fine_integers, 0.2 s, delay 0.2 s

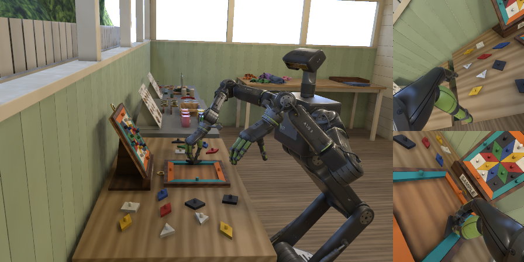R 495 -199 55, 0 1 -100, 95 32 0, 6, tips 15 36 124, 24 57 125, 6 56 125, -10 43 56, -22 42 51. L 453 379 259, 0 0 -100, -100 0 0, 96, tips 15 12 123, 21 -106 124, 4 -106 125, -13 -107 122, -28 -104 102. Base. Camera 914 1416 666, -25 -93 -27, -97 25 3
49493,-19884,5536,-18310,-25480,-124,591,1543,3584,12426,2362,5716,12499,639,5634,12535,-1048,4305,5574,-2192,4178,5065,45310,37854,25892,22196,-22196,-6,9600,1505,1197,12309,2111,-10565,12424,397,-10619,12530,-1255,-10691,12154,-2815,-10438,10222,0,0,0

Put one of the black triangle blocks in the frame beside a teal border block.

49488,-19887,5349,-17620,-25924,19,0,1547,4554,12137,2256,5218,12331,613,5121,12322,-1071,4338,5555,-2119,4092,5115,45296,37844,25898,22190,-22188,-2,9600,1502,1197,12309,2112,-10565,12424,397,-10619,12530,-1257,-10691,12154,-2816,-10437,10222,-12,4,1
